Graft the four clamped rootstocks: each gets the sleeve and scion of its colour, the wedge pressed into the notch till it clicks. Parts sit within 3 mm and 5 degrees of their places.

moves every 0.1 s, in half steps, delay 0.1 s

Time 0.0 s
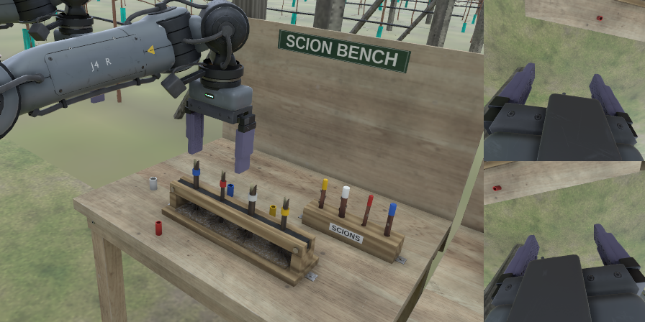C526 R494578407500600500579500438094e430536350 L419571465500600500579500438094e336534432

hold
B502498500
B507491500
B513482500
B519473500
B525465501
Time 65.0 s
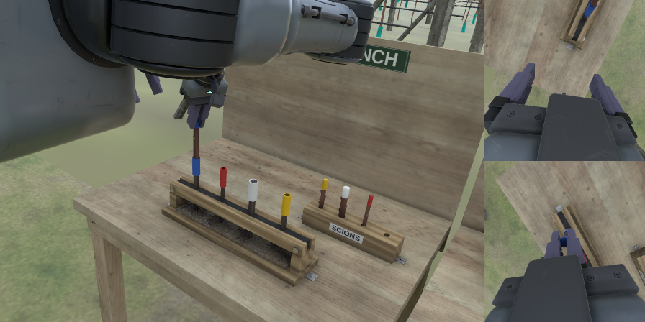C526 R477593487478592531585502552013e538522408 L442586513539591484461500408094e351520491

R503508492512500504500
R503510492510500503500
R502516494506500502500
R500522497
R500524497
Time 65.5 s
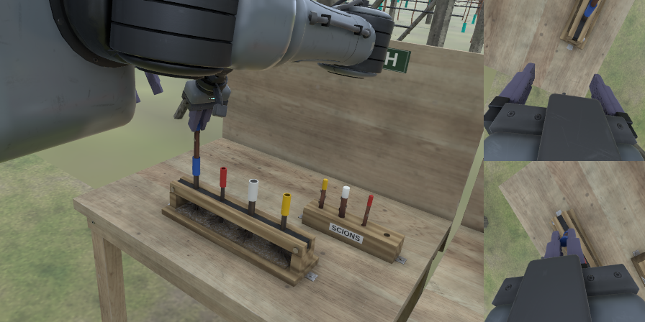C526 R478594486476589539585501553013e543525404 L443586514539591484461500408094e351519491

R500526497
hold
hold
hold
R500514497
R500506497
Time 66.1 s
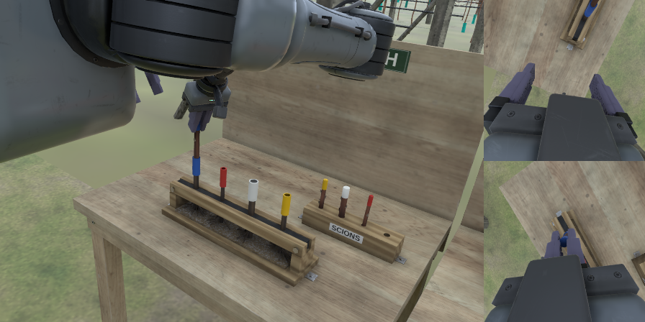C526 R478594486475589539585501553013e543526403 L443586514539591484461500408094e351520491

R500500497
R501496498
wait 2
R501498498
R501500498500500500525
hold
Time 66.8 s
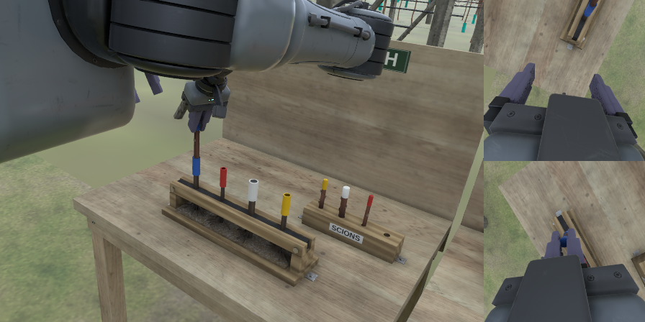C526 R478594486476589539585500553013e543525403 L442586514539591484461500408094e351519491

hold
hold
hold
hold
hold
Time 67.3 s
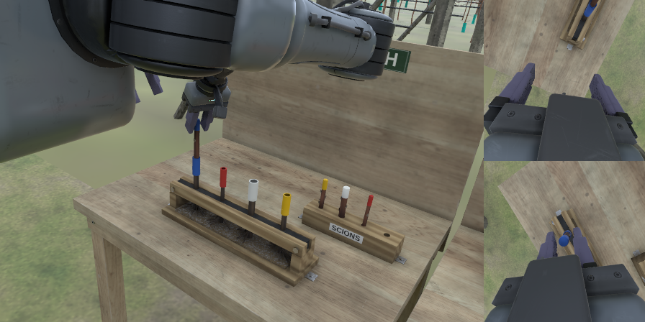C526 R478594485476589539585500552038e543525403 L443586513539591484461500408094e351520491

hold
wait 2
R500484500500500500494e499484504
R500462500e502472504
R502436501e505460504
R506420499
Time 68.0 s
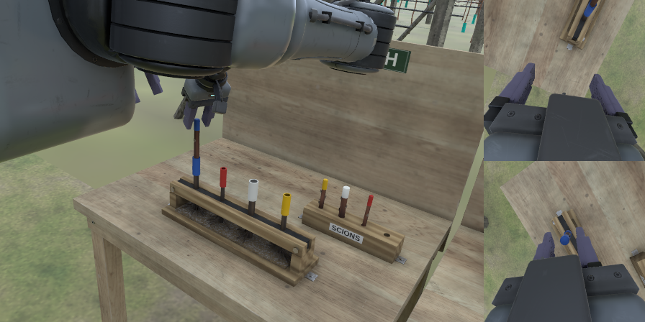C526 R478588486476589539585500552038e543520404 L442586513539591484461500408094e351520491

R521428496498498499500
R540452493
R567492488499498502500
R586524483499496502500
R596540480498494499500
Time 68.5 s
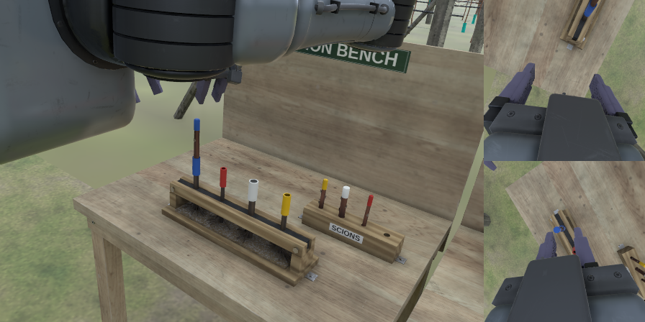C526 R489577484475589538584501554032e551516397 L442586514539591484461500408094e351520491

R599544483498494499500
R601544484500496500500
R600544481500496500500e531510453
R600544481500496497500
R599544483500494497500
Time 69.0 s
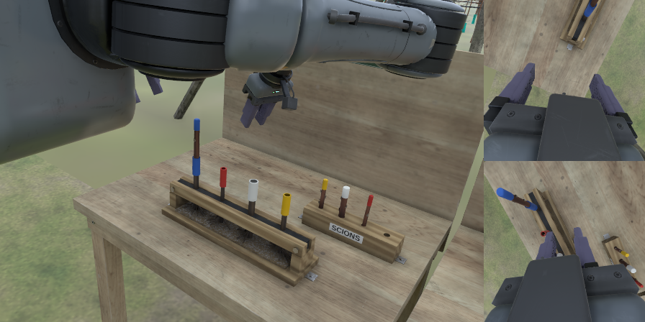C526 R517588478474590536581501558032e560519384 L442586513539591484461500408094e351519491

R597544482
R600542481500496500500
R602542482500494500500
R599544483
R599544483498496499500
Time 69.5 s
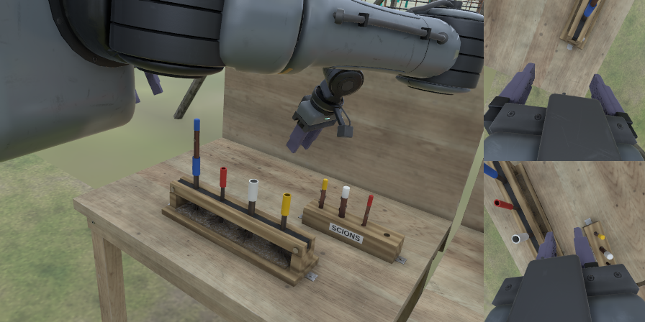C526 R545601473472590534578500562032e563523377 L443586513539591484461500408094e351519491

R599544483498496499500e495498509
R599542483500496497500
R599542483500496497500
R592542482500496500500
R585540485500496500500
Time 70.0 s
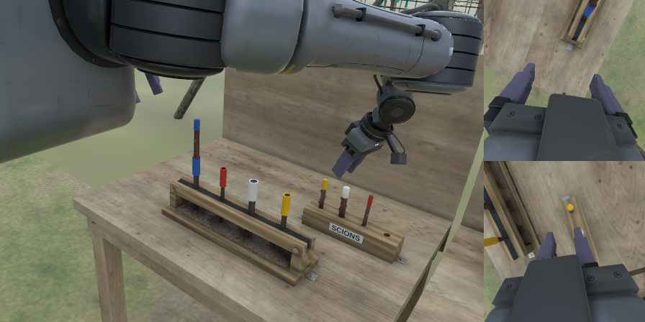C526 R572613468472590532576500565032e559525384 L443586513539591484461500408094e351520491

R567530488
R545518494500498497500
R525508497
hold
hold
